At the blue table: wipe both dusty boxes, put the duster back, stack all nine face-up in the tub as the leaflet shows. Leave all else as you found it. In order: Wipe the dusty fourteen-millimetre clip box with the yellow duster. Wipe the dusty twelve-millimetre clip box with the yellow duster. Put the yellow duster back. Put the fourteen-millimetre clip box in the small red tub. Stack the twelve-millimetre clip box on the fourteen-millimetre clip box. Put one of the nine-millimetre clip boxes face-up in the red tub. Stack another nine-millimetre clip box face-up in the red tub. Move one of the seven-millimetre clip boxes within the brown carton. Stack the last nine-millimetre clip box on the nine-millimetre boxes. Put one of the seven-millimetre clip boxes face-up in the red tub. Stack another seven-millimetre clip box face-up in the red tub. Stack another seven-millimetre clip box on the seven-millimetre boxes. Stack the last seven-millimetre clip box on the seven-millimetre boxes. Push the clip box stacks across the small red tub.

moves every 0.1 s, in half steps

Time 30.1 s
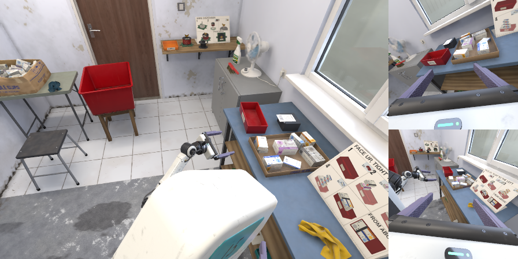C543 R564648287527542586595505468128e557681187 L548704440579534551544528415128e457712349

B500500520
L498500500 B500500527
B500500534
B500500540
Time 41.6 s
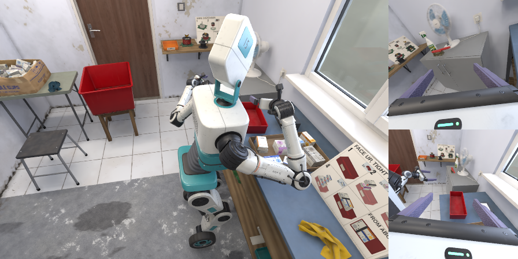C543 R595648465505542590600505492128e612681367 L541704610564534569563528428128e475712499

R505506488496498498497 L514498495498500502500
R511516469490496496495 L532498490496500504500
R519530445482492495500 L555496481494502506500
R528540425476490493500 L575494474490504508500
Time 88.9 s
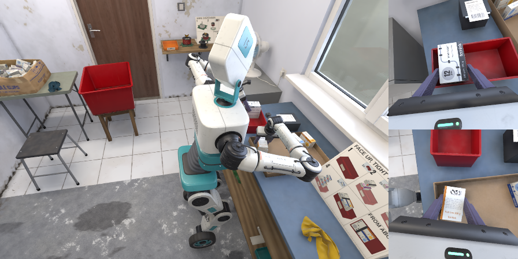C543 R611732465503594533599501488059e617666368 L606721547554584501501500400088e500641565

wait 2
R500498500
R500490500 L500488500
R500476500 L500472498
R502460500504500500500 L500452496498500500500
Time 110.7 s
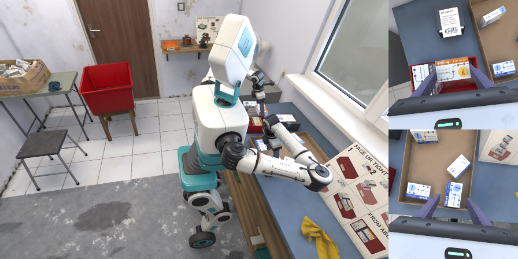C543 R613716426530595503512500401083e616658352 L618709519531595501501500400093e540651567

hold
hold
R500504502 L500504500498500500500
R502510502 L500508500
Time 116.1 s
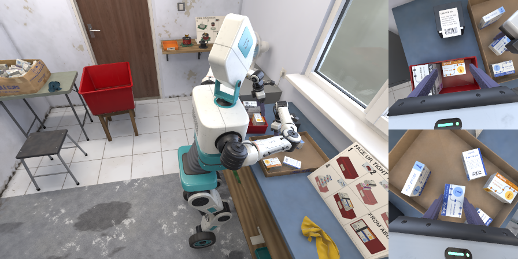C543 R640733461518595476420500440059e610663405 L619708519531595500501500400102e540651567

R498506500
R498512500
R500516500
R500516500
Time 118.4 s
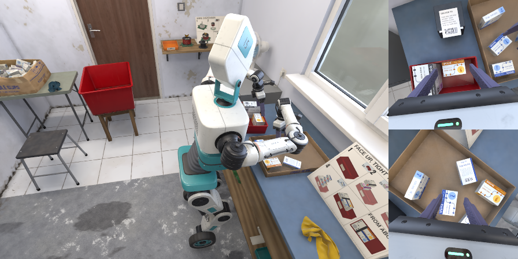C543 R640723454519595476420501440068e614659398 L619708519531595500501500400102e540651567

R492476408498500502500e528452411
R489484396e523458399 L500500492500500500497
R489486394 L501504480500498502500e516498495
R489486394 L500506456
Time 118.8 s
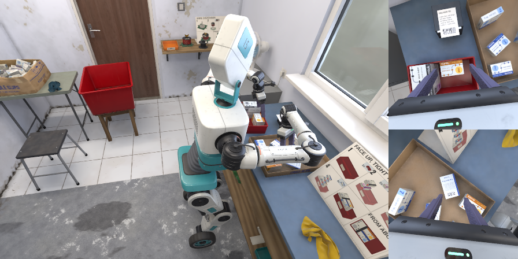C543 R637719431519595476420501440068e618651376 L619708516531595500502499400102e542651567

R491484396e495476398 L499508428500496504500
R491486394e487468401 L496514412500494504500e579502474
R491486394e481478401 L497512406500494504496e582496462
R489486396e473486401 L495514402498496504493e586498454
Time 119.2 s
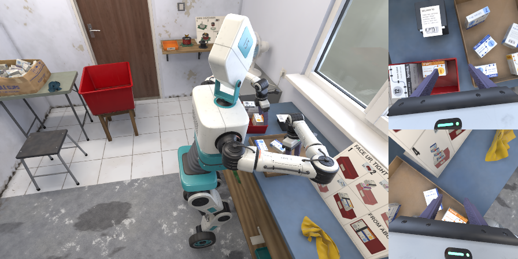C543 R635715408519595476420500440068e616646353 L618711496528596501506500400092e558650561

R489488394e465494402 L497516400498496504500e585504444
R491484396e457494404 L497514402498494504500
R491484396e450492408 L495512402500494504500
R491486398 L495512402500496504496
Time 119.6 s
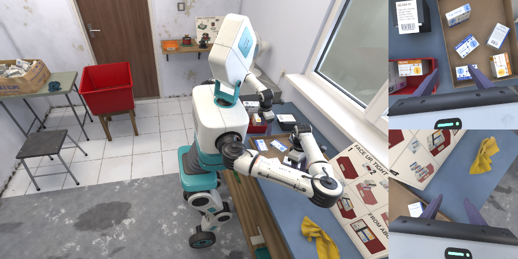C543 R633712385518595476420500440068e606644331 L617714474525597503510500401088e578651547

R491486400 L497514400498496504500
R492488418 L497514402498494504497
R493492446 L497514402498494502500
R497496470 L497514402498496502500
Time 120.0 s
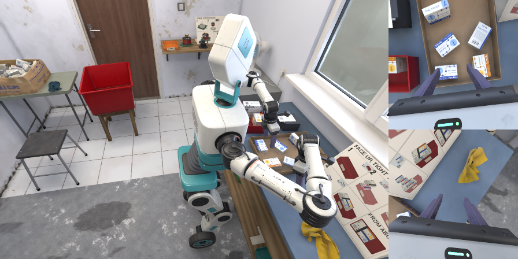C543 R631710370518595476420500440068e594645316 L616717452522598503514500401085e592653527

R499498488 L497514402498496504500
L497512402498496504497
L497512406498496502500
L496510424498496500500
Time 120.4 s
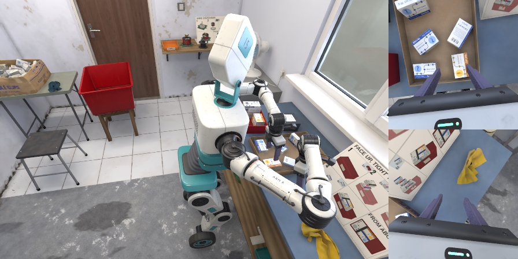C543 R631710369518595476420500440068e593645315 L616720431519598504518500402082e599655506

L497506448498496500500
L501504472
L500502490
L500500498
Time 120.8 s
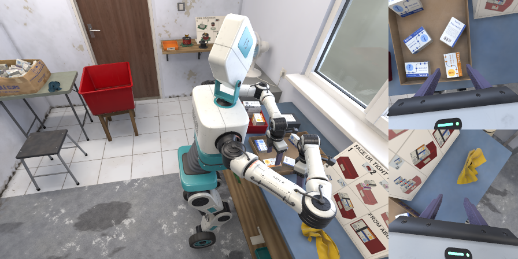C543 R631710369518595475420499440068e593645315 L615721425519598503519500402082e600656498

hold
hold
L502508500
L502516500
L504530502502500502500
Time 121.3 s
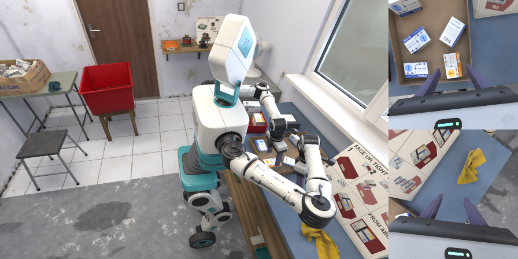C543 R631710369518595475420499440068e593645315 L616723425519598503519499402082e600657498

L508540504
L508544502
L506540502
L506532500
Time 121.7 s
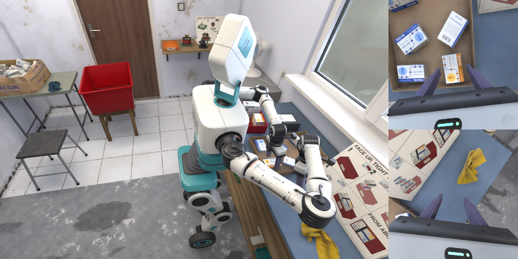C543 R631710369518595475420499440068e593645315 L617732426518598504519501402082e600661498

L504526502
L504516502
L504508500
L500504500
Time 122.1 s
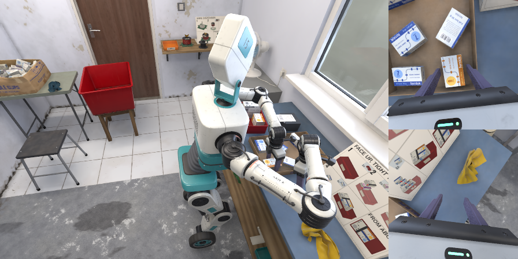C543 R631710369518595475420499440068e593645315 L618736426518598504519500402082e599663498

hold
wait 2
L500500500500500500467
hold
hold
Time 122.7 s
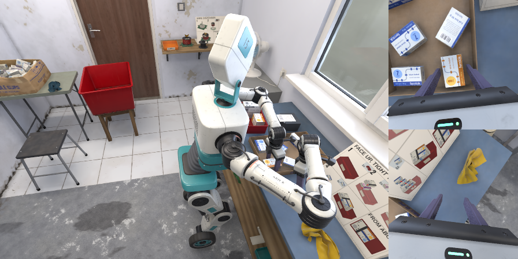C543 R631710369518595475420499440068e593645315 L618736426518598504519500402082e599663498

hold
hold
hold
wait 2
L500492500
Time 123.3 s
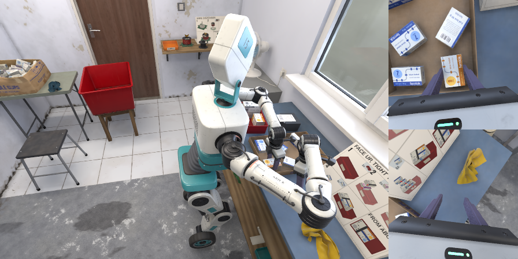C543 R631710369518595475420499440068e593645315 L618736426518598504519500402059e599663498

L500482500
L500462500
L500438502
L501432514500494500500
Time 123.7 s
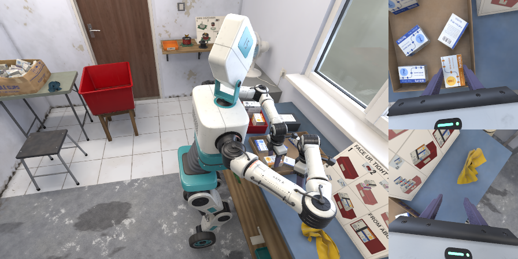C543 R631710369518595475420499440068e593645315 L618728426518598504519500402059e600659499

L502442532500486500500
R502500506500498500503 L503460554500478500500
R507500518500494500500 L501476572500470500500
R512502535500488498507 L502484582500466500500e485488567
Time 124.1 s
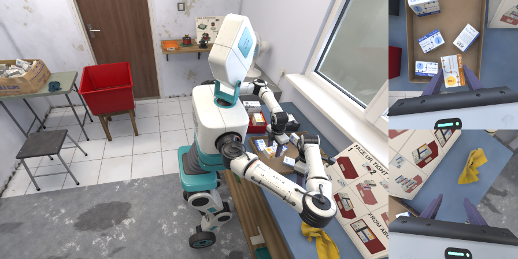C543 R632710370518595476421500438069e594645316 L618718437518598506535499406059e599655508

R519504555500480498500 L502488586500464500500e481488569
R525504569500474498503 L500488586502464502500
R528506573500472496500 L500488586502464502500
R528504577500472496504 L502486586500464500500
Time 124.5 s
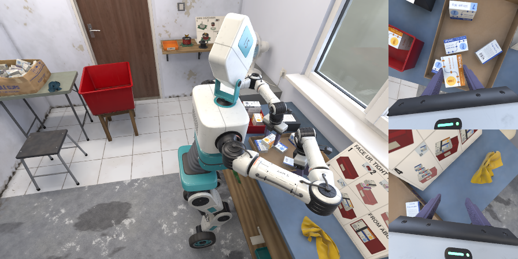C543 R637711385524595479434501425078e603644326 L619715457515598511560500420059e594653523

R526504577500472496500 L500486586500464500500
R526504577500470496503 L502486586502462500500
R528504577500470496500e529496555 L502486584502462500500
R528504577500472498504e527496557 L500488582500464502500
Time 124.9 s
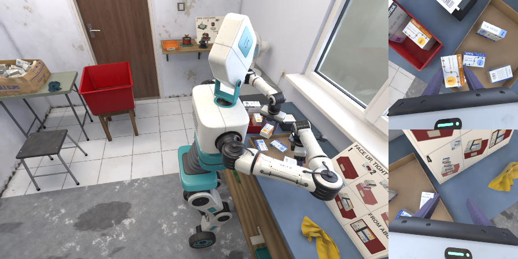C543 R643712402530594485452501412085e610644338 L619713476512598514580499440059e586652537

R526502577500472498500e523498553 L500488584500464502500
R526504577500472496503e521500555 L500486586502464500500
R526504577502472496500e516500549 L500486584502464500500
R526504577502472496504 L502486584500464500500
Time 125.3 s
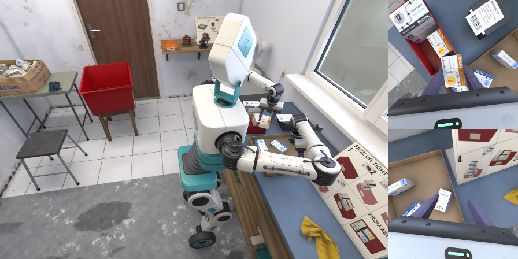C543 R649713419534593491472501404092e615644351 L619710495507598517594500465059e577651548

R526504577500470496500 L502486584500464500500
R526504579500470496503 L500486582500466500500
R526504579502472496500 L500488580502466500500
R526504577502472496504 L501490566502472500500
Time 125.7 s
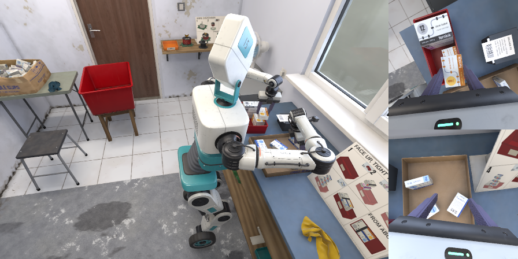C543 R655714437538593499494501400099e618645363 L619707513502598518600500491059e567651555

R526504577500472496500 L500492544502482500500
R524504577500472496503 L499496524500490500500e488490507
R524504577502470496500 L500498510500496500500
R524504575502472496500
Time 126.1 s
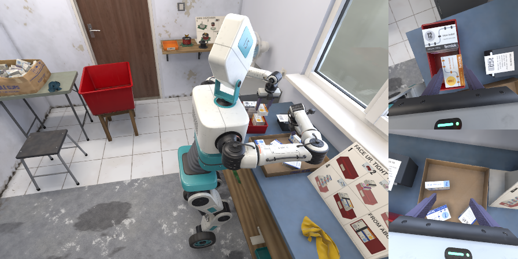C543 R660715454539592507517501401106e618647376 L619706520500598518600500501059e564649557

R524504573500474496500
R519502561500478498500
R514502541502484498500
R507502524502490498503
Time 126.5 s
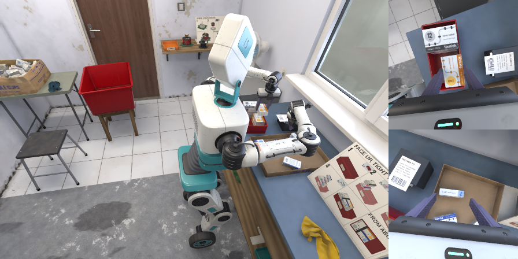C543 R665715467539591513533500406106e617649386 L619706520500598518600500501059e564649557

hold
hold
hold
hold
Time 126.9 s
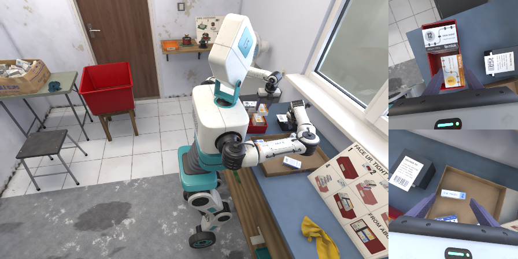C543 R665716468539591514534500406109e617649387 L619706520500598518600500501059e564649557

hold
R504504500 L500502500
R506512502 L500506500500498500500
R508522504 L498512500
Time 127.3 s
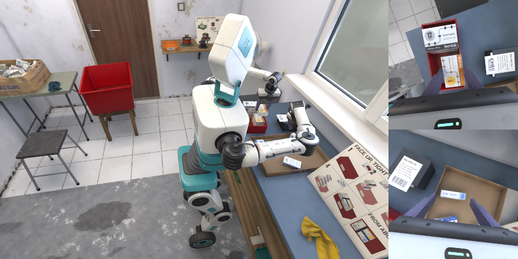C543 R666717469539591514534500406109e617650387 L619707520500598518600500502059e564649557

R512528505 L498518500
R514532505 L498526500502500500500
R514534505 L500532498
R514530505 L500534498
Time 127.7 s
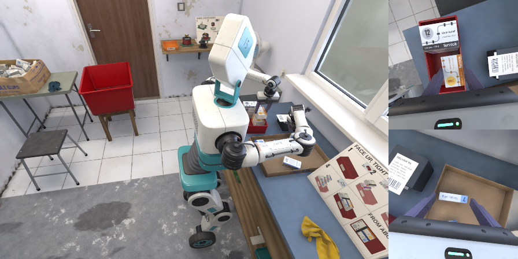C543 R669725470539591514534500406109e616654390 L619713520500598519600500502059e564652557

R512524503 L500532500
R508518504 L500526500
R504514502 L500520500
R504510500 L500512500
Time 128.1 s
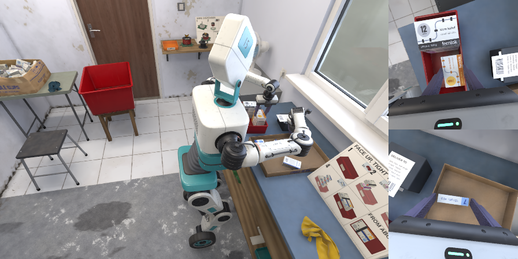C543 R671729470539591514534500406109e616657392 L619719520500598519600500502059e564654558

R504506502 L500506500
hold
R500502500
hold
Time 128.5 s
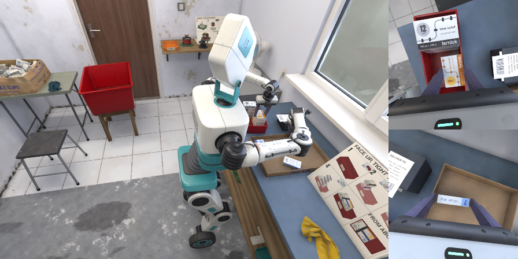C543 R671729471539591514534500406109e616657393 L619719520500598519600500502059e564654558

hold
R500498500500500500474 L500502500500500500510
L500502500500500500509
hold
hold
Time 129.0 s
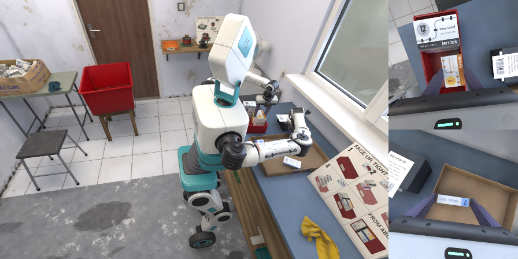C543 R671729471539591514534500406109e616657392 L619720520500598518600500502065e564655558

hold
hold
R500498500 L500498500
R500488500 L500494500
